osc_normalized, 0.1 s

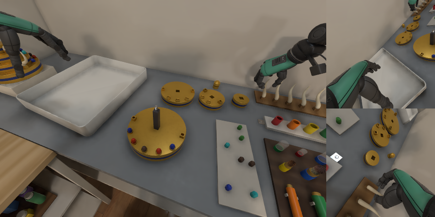R 641 -476 79, 15 -46 -88, 47 81 -35, 23, tips 15 28 125, 24 66 125, 7 66 125, -10 40 66, -22 39 59. L 563 303 223, 0 0 -100, -79 61 0, 96, tips 15 12 123, 21 -106 124, 4 -106 125, -13 -107 122, -28 -104 102. Base. Head -3 31. Camera 200 -5 405, 70 -4 -72, -5 -100 1

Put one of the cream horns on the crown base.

[-0.002, -0.010, -0.021, -0.004, -0.005, -0.001, 0.53, 0.000, 0.000, 0.000, 0.000, 0.000, 0.000, 0.000, 0.000, 0.000, 0.000, 0.000, 0.000, 0.000, 0.000, 0.000, 0.000, 0.000, 0.000, 0.000, 0.000, 0.000, -1.00, 0.000, 0.000, 0.000, 0.000, 0.000, 0.000, 0.000, 0.000, 0.000, 0.000, 0.000, 0.000, 0.000, 0.000, 0.000, 0.000, 0.000, 0.000, 0.000, 0.000]
